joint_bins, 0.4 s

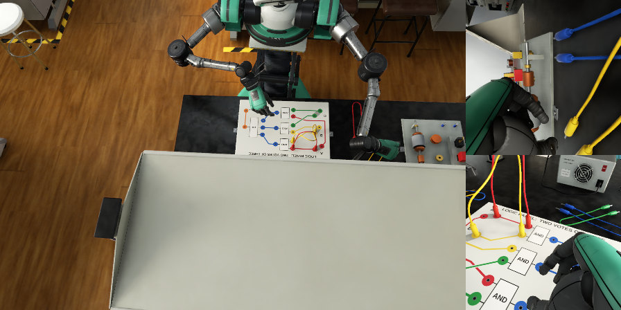R joints 80 47 -70 128 52 -62 83, 463 25 103, -9 52 -85, 99 17 1, 19, tips 15 23 124, 15 70 126, 6 44 74, -10 40 66, -22 39 59. L joints 91 45 -85 55 33 -107 52, 554 537 46, -64 33 -70, -45 -90 -2, 10, tips 15 -29 124, 15 -64 125, 6 -44 75, -10 -40 66, -22 -40 59. Torso joints 168. Base. Camera 1227 91 1396, -37 -14 -92, -17 98 -8

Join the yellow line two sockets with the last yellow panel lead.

128 128 128 128 128 128 128 50 128 128 128 128 128 128 128 128 128 128 128 128 128 128 128 127 126 128 126 128 128 129 28 128 128 128 128 128 128 128 128 128 128 128 128 128 128 128 128 128 128 128
